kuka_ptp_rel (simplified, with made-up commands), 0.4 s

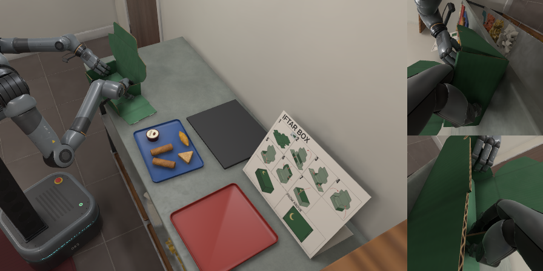R joints -1 28 -14 120 36 -55 -43, 554 -187 19, 49 -8 -87, 48 86 19, 7, tips 14 36 122, 24 57 123, 6 60 123, -14 63 122. L joints 27 48 -42 111 74 -41 -70, 569 51 28, 57 -23 -79, 21 97 -13, 4, tips 17 -44 120, 25 -64 124, 6 -65 124, -14 -66 121. Torso joints 633. Base. Camera -158 -1345 1128, 50 47 -73, 69 -73 0

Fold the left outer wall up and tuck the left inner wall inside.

R: PTP_REL {A1 -0.20, A2 0.03, A3 0.04, A4 0.22, A5 -0.03, A6 0.04, A7 -0.01}
R: GRIP(2.7)
R: SET_index({index_x 0.0, index_y -1.3, index_z -0.9})
L: PTP_REL {A1 2.85, A2 -0.05, A3 -0.04, A4 -0.39, A5 0.83, A6 -4.64, A7 5.21}
L: GRIP(0.0)
L: SET_thumb({thumb_x 0.8, thumb_y -2.5, thumb_z -2.0})
L: SET_index({index_x 0.0, index_y 2.4, index_z -0.9})
L: SET_middle({middle_x 0.0, middle_y 2.4, middle_z -0.6})
